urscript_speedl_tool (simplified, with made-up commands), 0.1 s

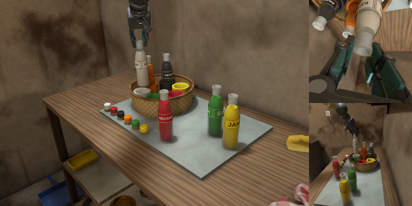R -79 269 1099, -10 82 56, -98 0 -17, 29. Camera 581, -3 45 89, 100 6 0

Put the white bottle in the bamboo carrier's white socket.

speedl(in_tool([-0.004, 0.010, 0.012, -0.02, 0.01, -0.02]), a=5)
rq_move(254)
